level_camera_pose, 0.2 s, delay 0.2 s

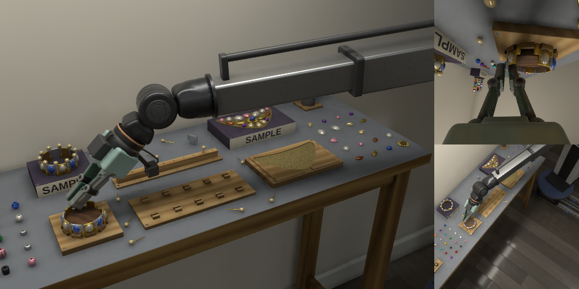R -260 538 738, -66 70 -26, 49 14 -86, 7. Base. Camera 1447, 0 50 87, 100 0 0
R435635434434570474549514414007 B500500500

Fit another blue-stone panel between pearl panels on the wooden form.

R435635434434570474549514414022
